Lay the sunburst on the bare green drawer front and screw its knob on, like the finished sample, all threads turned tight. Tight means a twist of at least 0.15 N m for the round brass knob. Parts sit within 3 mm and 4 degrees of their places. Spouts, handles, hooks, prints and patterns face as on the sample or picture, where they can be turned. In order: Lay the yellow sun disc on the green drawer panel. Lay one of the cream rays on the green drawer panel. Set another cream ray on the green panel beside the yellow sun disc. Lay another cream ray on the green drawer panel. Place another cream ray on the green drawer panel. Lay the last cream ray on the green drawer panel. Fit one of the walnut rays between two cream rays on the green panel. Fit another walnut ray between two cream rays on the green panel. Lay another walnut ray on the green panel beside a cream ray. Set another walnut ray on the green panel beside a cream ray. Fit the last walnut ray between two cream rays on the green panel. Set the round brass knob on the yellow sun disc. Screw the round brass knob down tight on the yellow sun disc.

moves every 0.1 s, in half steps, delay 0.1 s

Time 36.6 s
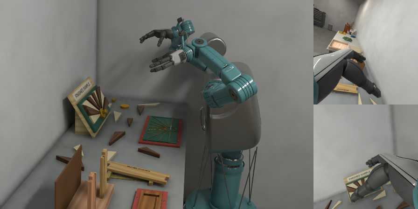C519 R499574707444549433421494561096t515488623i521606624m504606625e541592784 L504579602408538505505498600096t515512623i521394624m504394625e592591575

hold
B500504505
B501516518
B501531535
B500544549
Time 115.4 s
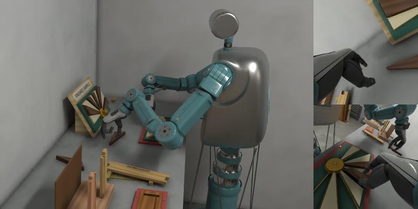C519 R509675689525596493475500403009t515530624i515563625m507545563e565636742 L458671615501600500596500529028t515483624i515423625m506457574e523641565

L450500448498462501500
L450500448500460500500
L450498448500460500500
L452498447500462500500
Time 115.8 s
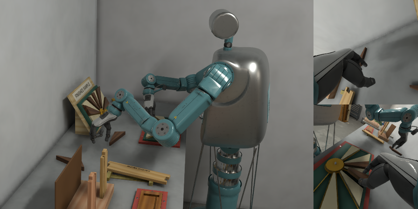C519 R509675689525596493475500403009t515530624i515563625m507545563e565636742 L447671604501600500583499555028t515483624i515423625m506457574e519639569

L451500446498462501500
L450502448499462503500
L450500448499462503500e469472521
L450502448500462500500
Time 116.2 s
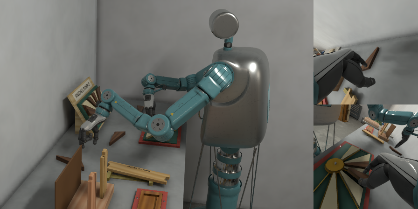C519 R509675689525596493475500403009t515530624i515563625m507545563e565636742 L437671592500600500564500577028t515483624i515423625m506457574e513635574

L450506448500462500500
L458518458498468501500
L471526468498478501500
L485518483499488503500
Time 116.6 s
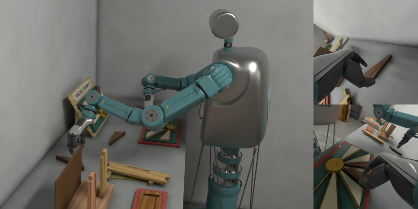C519 R509675689525596493475500403009t515530624i515563625m507545563e565636742 L427673582501600500542500591028t515483624i515423625m506457574e507628581

L494506494
hold
hold
R501510502500502504500 L499520498
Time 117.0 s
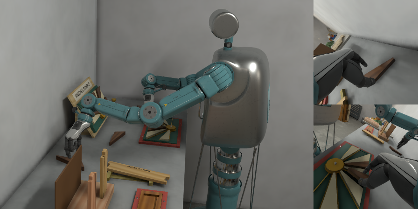C519 R509675689525596493475500403009t515530624i515563625m507545563e565636742 L426675581500600500539500592028t515483624i515423625m506457574e506627582

R503520501502504508500 L496538498
R504518500 L497538499
R504512500 L498528501500498500500t500496500i500503500
R508506498 L500518500t500494500i500505500
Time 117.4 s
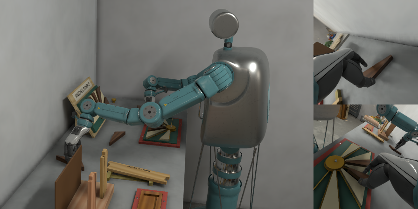C519 R510679689522597494473500404009t515530624i515563625m507545563e568638742 L425682581500600500539500592028t515483624i515424625m506457574e506628584

R514502496 L500510500t500494500i500505500
R516500495 Lt500495500i500505500
R516500495499500498500 Lt500496500i500505500
R512500497 Lt500496500i500505500
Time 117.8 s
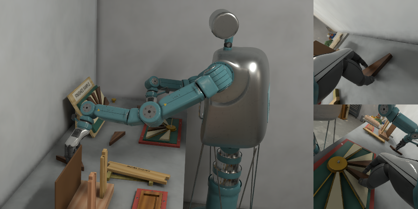C519 R513679688522597494473500404009t515530624i515563625m507545563e570639743 L425683581500600500539500592019t515477625i515429626m506457574e506628585

R508500498499500498500 Lt500499500i500501500
R503500498498500497500 Lt500496499i500505499m500500499
R500500500t501507499i501492498 Lt501492498i501509498m500500497
R498500501500500496500t501502499i501497499 Lt501490497i501511497
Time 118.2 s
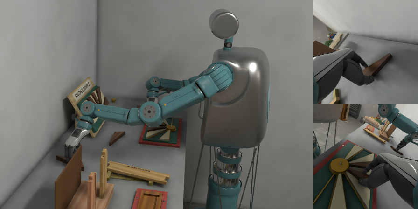C519 R514679688524597493473499404009t515530624i515563625m507545563e570639743 L425684581500600500539500592017t515476624i515431626m506457573e506628585

Rt500499500i500501500 Lm500500497
R500500500500500500500t500499500 Lt500489498i501511498m500500497
Rt500499500i500502500 Lm500500497
Rt500498500i500502500 Lm500500497
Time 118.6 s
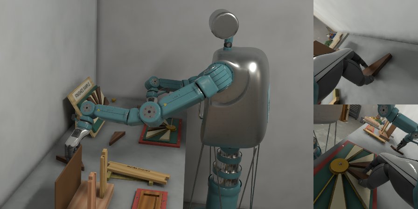C519 R514679688525597493473500404012t515528624i515565626m507545563e570639743 L425684581500600500539500592016t515475624i515432625m506457569e506628585

Rt500495500i500506500m500499502 Lt501489498m500500497
Rt501496500i500505500m500499506
Ri500503500m500498507 Lm500500497
Rm499499507
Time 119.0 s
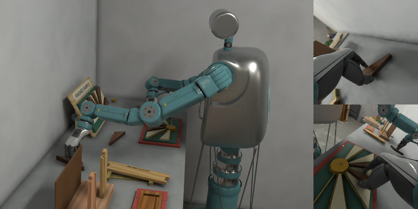C519 R514679688525597493473500404018t515524624i515570626m507543568e570639743 L425683581500600500539500592016t515475624i515432626m506457566e506628585

Rm499500506 L500498500
L501482502500502500500i502511497m500499498
R500496500 L503462505500506500500
R500484500 L512446516500514500500
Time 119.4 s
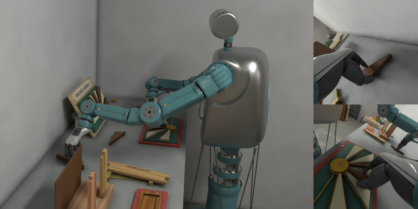C519 R514679688525597493473500404018t516524624i516570626m506543573e570639743 L426680581500600500540500591017t515475624i515432625m506456563e507628583

R499472503m500500501 L520442530500524500500
R494466520501510502500t499500500 L528456539499532498500
R488466538502522503500t499497500i499503500 L531474544499536498500
R482478555501530506500t500495500i500505500 L533490548501538497500e523518468
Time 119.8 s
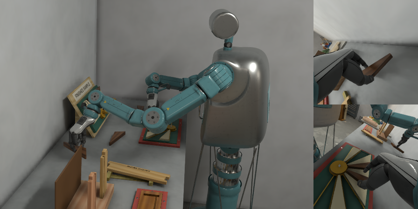C519 R512672692523597492466500406019t515523624i515570626m506543574e571637747 L431670589500600499559501580017t515475624i515432625m506456563e511633576

R481490565502534508500t500495500 L532498549502540499500
R480496568504536507500i500503500 L532500546500538500500
R478498567503538505500 L533500548500538500500
R478500567503538505500 L532500549499538498500
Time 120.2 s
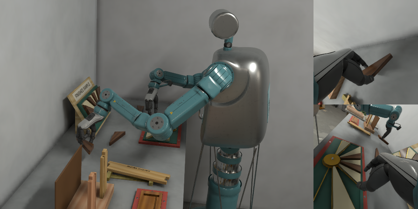C519 R507671706515598489442500418026t515519624i515575626m506543574e578636753 L438670599500600499580501560017t515475624i515432625m506456563e516636571

R478500567506536506500 L531500547501538497500
R479500566506536506500 L532500546502538499500
R478500567506538506500 L532500546500538500500
R478500567508538505500 L533500548500538500500
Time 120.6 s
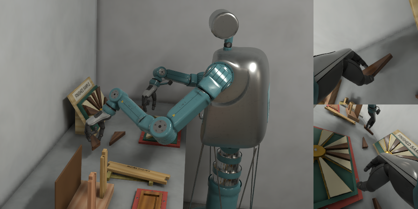C519 R502671720508599489422499438026t515519624i515575626m506543574e584635758 L445670609500600499594500535017t515475624i515432625m506456563e519638568

R479502566508536505500 L532500549500540500500
R479500566508536505500 L531500547500538500500
R478500567507536503500 L532500546499538498500
R478500567508538502500 L532500546501538497500e503496489
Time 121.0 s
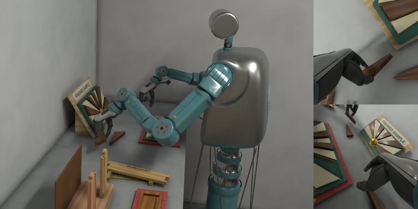C519 R497671735503600492408500461026t515519624i515575626m506543574e587634760 L452670620500600498600501507017t515475624i515432625m506456563e521639566

R478500567508538502500 L532500546502538499500e501496490
R477502566508536502500 L532500546500538500500e501498495
R477508563508536502500 L532500549500538500500
R481518554508530502500 L532498549500538500500
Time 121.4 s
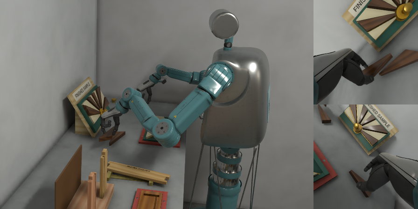C519 R492671749501600497401500488026t515518624i515575626m506543574e586633761 L459670630499600498598500478017t515475624i515432625m506456563e521639565

R486526539505522501500 L532500546500540500500
R494518520503512501500 L532500546502540499500
R499506505 L531500547502538499500
L533500548500538500500
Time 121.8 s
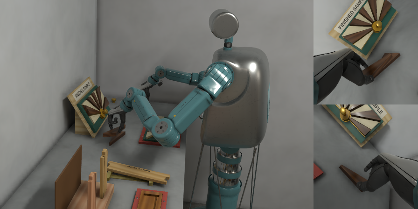C519 R490675755500600500400500498026t515518624i515575626m506543574e586634760 L466670640499600499587500451017t515475624i515432625m506456563e521639566

R500500500 L533500548500538500500
L533500548500538500500
L531498547500538500500
L532500546500538500500
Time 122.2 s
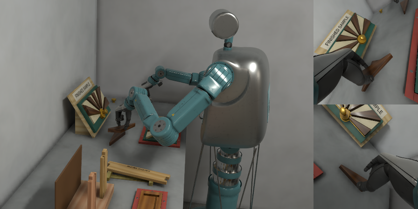C519 R490675755500600500400500498026t515518624i515575626m506543574e586634760 L473670650498600498570500428017t515475624i515432625m506456563e519638569

L532500546500538500500
L533500548500538500500
L532500546500538500500
L531498547502540499500
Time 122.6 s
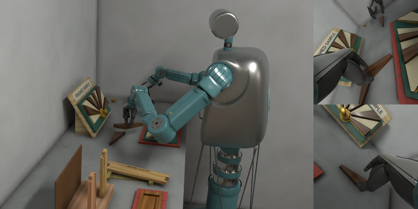C519 R490675755500600500400500498026t515518624i515575626m506543574e586634760 L480670660497600499546500411017t515475624i515432625m506456563e516638573

L532500546499540498500
L532498549500538500500
L533500548500538500500
L533500548500538500500
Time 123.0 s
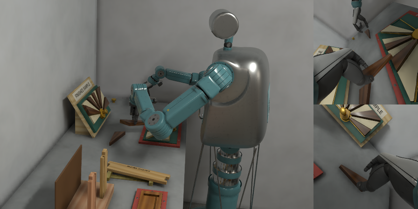C519 R490675755500600500400500498026t515518624i515575626m506543574e586634760 L487670671497600499519500402017t515475624i515432625m506456563e513637581

L532500546500538500500
L532500546500538500500
L532498546502538499500
L532500546502538499500
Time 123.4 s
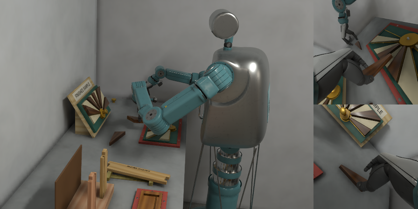C519 R490675755500600500400500498026t515518624i515575626m506543574e586634760 L494670681497600500490500400017t515475624i515432625m506456563e511635590

L531500547500538500500
L532500549500538500500
L533498548500538500500
L532500546501538502500
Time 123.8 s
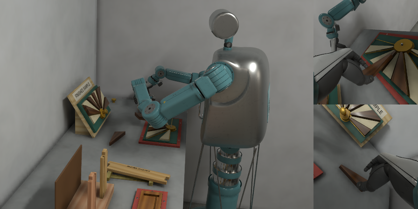C519 R490675755500600500400500498026t515518624i515575626m506543574e586634760 L501670691497600501462500407017t515475624i515432625m506456563e510633602

L532500546501538502500
L532500546500538500500
L532502546500538500500
L532508546500538500500
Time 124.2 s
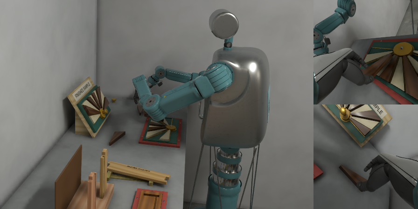C519 R490675755500600500400500498026t515518624i515575626m506543574e586634760 L508670701498600502438500422017t515475624i515432625m506456563e511629616

L530514545500536500500e513470564
L522522533500526500500t502489498i501510498m500499500e507472547
L511526519501514502500e505482527
L504518507501506502500e503492512
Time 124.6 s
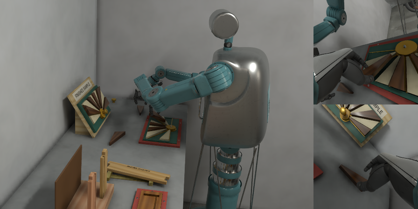C519 R490675755500600500400500498026t515518624i515575626m506543574e586634760 L512675708498600502423500436017t516475624i515431626m506455563e513624627

hold
hold
hold
R499520498 L502510499502502499500
R499538498 L502520499502504499500e502500503
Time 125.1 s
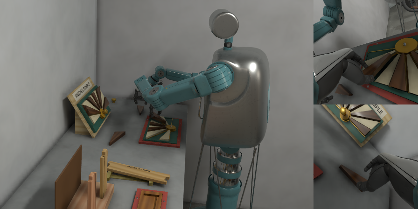C519 R490675755500600500400500498026t515518624i515575626m506543574e586634759 L513675709497600503423500437017t516475625i515431626m506455563e514624627

R499538498 L502518499e498498504
R500528500t500503500i500497500 L502510499e495496499
R500518500t500506500i500494500 L505504492e492498491
R500510500 L509500488e490500483
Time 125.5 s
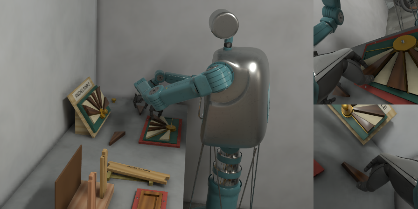C519 R490683754500600500400500498024t515520624i515574626m506543574e586636758 L513679708498600504422500438017t516475625i515431626m506455563e513623627

R500504500t500504500i500494500 L511500487e489500481
Rt500504500i500494500 L509500488e488500484
R500500500i500494500 L508500490499500498500e491496489
Rt500499500i500498499 L508500493e492494495
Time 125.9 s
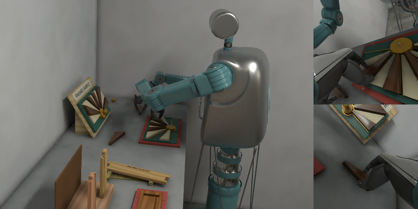C519 R490684755500600500400500498016t515525624i515567626m506543574e586637757 L515679706498600503422500438017t516475625i515431626m506455563e511623623

Rt500503499i500495498 L503500498497500499500e494490501
Rt501508498i501492497m500500497 L500500500t500492498i501508498e496490505
Rt501511498i501490498 Lt500497500i500503500e498490504
Ri501491498m500500497 Lt500501500i500499500
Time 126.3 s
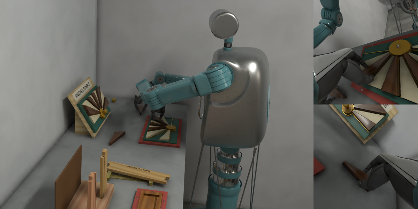C519 R490684755500600500400500498015t515525624i515565625m506543573e586636757 L516679705498600502422500438017t515475624i515431626m506455563e510621623

Rm500500497 Li500499500
Rm500500497 Lt501502500i501498500
Rm500500497 Lt501502500i501498500
Lt500505500i500494500m500501502
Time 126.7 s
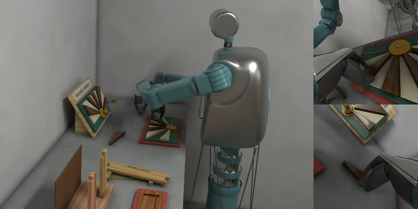C519 R490684755500600500400500498014t515525624i515565625m506543569e586636757 L516679705499600502422500438020t516477625i515429626m506455563e510621623

Rm500500497 Li500495500m500501505
Li500497500m500500506
Lm500500506
R500496500m500500497 Li500501500m500500506
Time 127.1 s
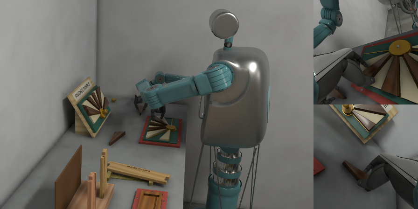C519 R490684755500600500400500498014t515525624i515565625m506544566e586636757 L516679705498600502422500438027t515481625i515424626m506455568e510621623

R502482499 Lm500501505e494492501
R504466495 L500496500
R518450484m500501499 L500484500
R532442469 L499472498
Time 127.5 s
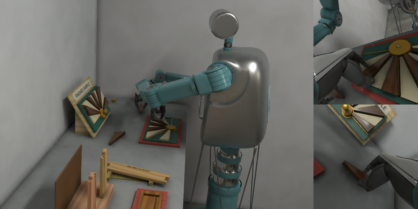C519 R491679754500600500400500498014t515525624i515565625m506544563e587635759 L516678705498600502422500438026t515482625i515425626m506456574e508619623

R552454450502500499500e537492519 L491466489503488501500
R564472436502498499500 L480470479504476502500t500502500i500498500
R571488429 L474480472505470504500e470488439
R573496428502498499500 L472488470506466506500
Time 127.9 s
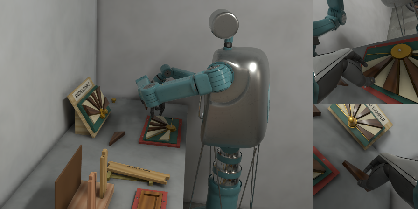C519 R502670742499600501400499497015t515525624i515565625m506544563e597635762 L513672702497600504429500429027t515482625i515424626m506456574e503617614

R573500428502498499500 L472496470506464506500
R573502428502498499500 L474498469504464507500
R573502428 L474500469504464507500
R570504430502496499500 L472500470505464509500
